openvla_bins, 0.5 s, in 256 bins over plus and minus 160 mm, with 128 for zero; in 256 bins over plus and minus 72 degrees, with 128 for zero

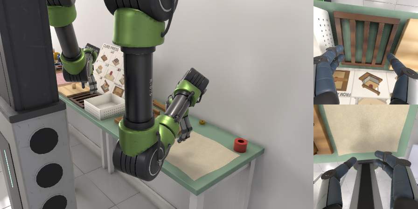R 72 113 1067, -1 92 39, 65 30 -70, 42, tips 0 -30 145, 12 29 147, -12 29 147. L -390 -90 1637, -1 92 39, -65 -30 70, 101, tips 0 59 146, 12 -59 147, -12 -59 147. Base. Camera 631, 1 -92 -39

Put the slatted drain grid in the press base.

128 128 128 128 128 128 86 128 128 128 128 128 128 128 128 128 128 147 135 127 128 129 204 128 128 128 128 128 128 128 128 128 128 128 128
